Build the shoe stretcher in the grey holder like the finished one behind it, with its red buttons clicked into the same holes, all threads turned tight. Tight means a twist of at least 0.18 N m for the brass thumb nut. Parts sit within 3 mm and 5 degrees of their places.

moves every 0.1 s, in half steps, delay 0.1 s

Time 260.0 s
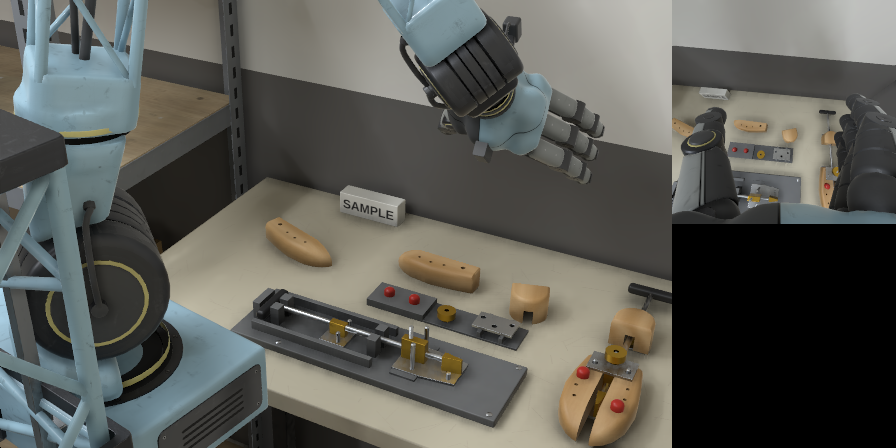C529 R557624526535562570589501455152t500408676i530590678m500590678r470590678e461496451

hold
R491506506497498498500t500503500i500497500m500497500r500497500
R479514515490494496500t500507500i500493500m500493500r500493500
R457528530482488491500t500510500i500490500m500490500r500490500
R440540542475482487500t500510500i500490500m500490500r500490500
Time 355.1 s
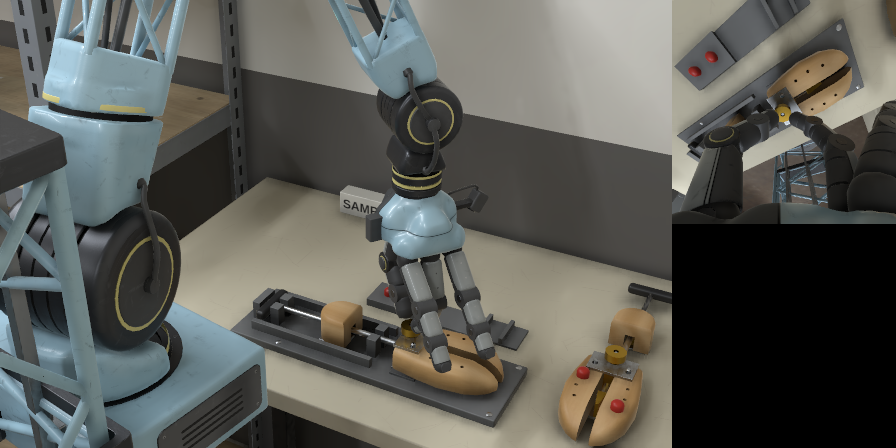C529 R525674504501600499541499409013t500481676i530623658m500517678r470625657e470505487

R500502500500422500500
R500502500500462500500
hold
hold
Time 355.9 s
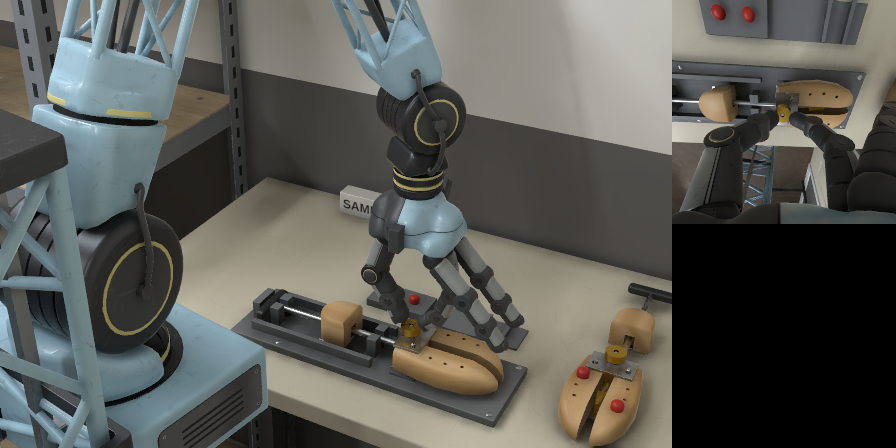C529 R525674504501600499587499451012t500482676i530623658m500517678r470625657e473504483

R500500500500506500500t500505500m500495500
R500500500500510500500t500505500m500499500
R500500500500520500500t500505500
R498500499500536500500t500503498i500501499m500493497r500499501
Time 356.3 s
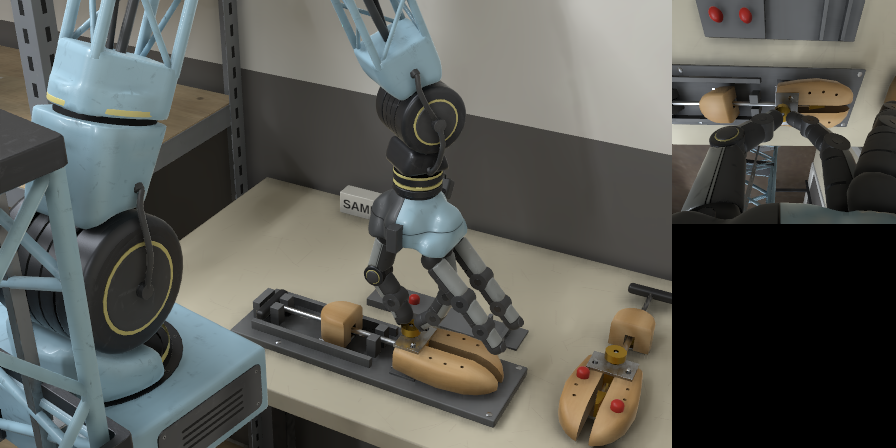C529 R525674504500600499585499447003t500487676i530623658m500513679r470625657e473504483

R499500497500564500500t500509496i500498502m500483493r500494505
R501502498500590500500t500514492i500494505m500474487r500493506
R500502500499606497500t500517492i500491507m500472486r500493506
R499500502499610497500i500491507r500492506
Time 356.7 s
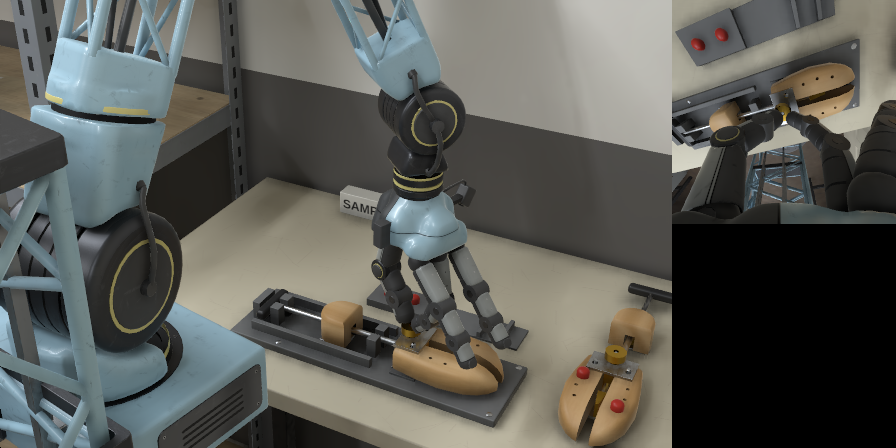C529 R525674504500600500556500417003t500486676i530621661m500513679r470621660e471505486

R497500501499610497500i500494505r500492506
R497502501501612498500i500497502r500492506
R497502501499612497500r500492505
R499502502499614497500i500498501r500492505
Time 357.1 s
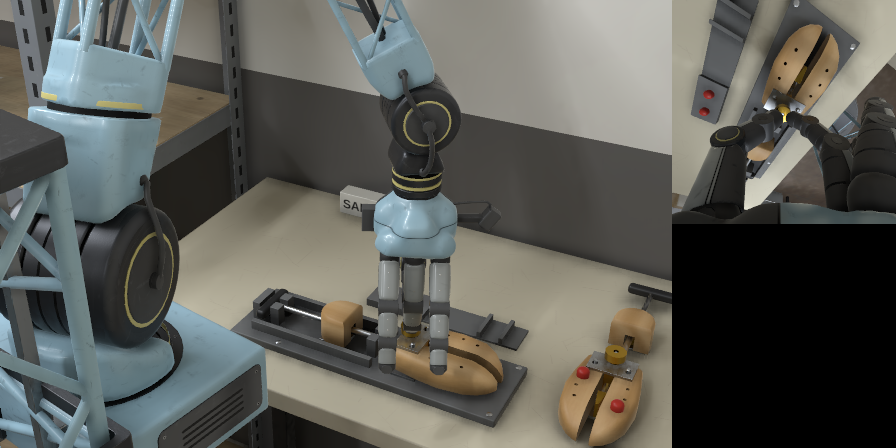C529 R524674504500600500483500401003t500487676i530609669m500513679r470612667e466507493

R501502503498614499500i500497502r500493504
R500502504501614498500i500496502r500493504
R500502504501598498500
R498502503501558498500r500495502
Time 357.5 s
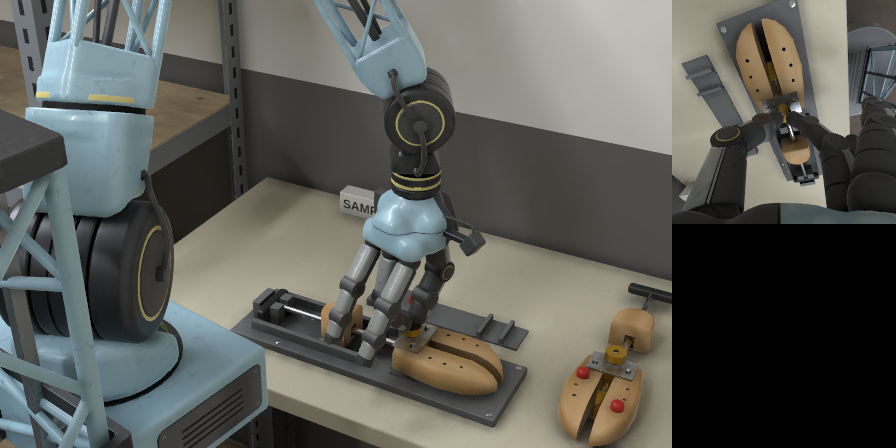C529 R524675504500600499418500442003t500487676i530606671m500513679r470603673e459510502

Ri500496502
Ri500495502r500497501
Ri500495502r500496502
R503502499500498500500i500496502r500497501
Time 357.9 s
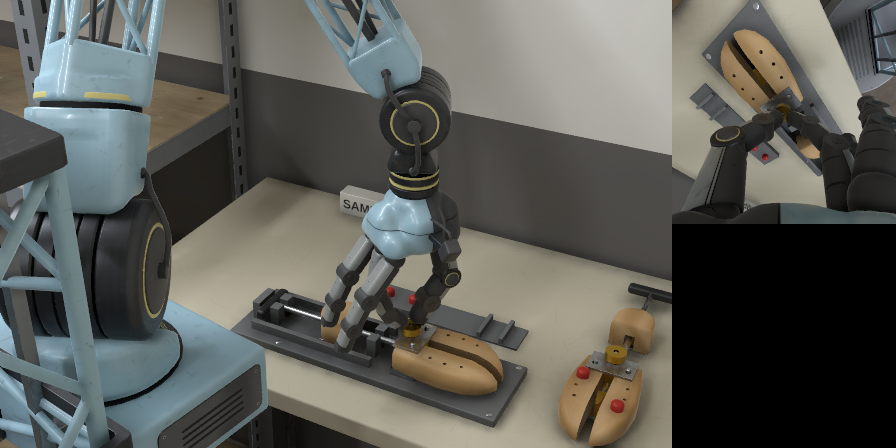C529 R524675504500600500406500465003t500487676i530600674m500513679r470597675e457511506

R501500498499480502500t500513493i500503498m500477488r500503498
R501500498499456502500t500504497i500515491m500490495r500517491
R501498498500424500500t500496499i500520487m500501498r500521488
R502494497500400500500t500495500i500519487m500503499r500516490
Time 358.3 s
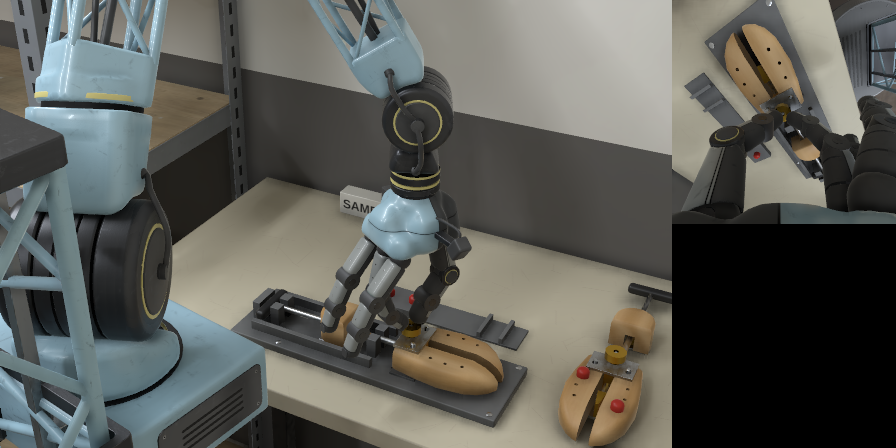C529 R524675504500600499415499448004t500486676i530607670m500513679r470605671e458511504

R504494498499388502500t500494500i500514489m500504499r500514489
R503496499499386502500t500496501r500511491
R501500498501388503500m500501500
R501500498501388503500
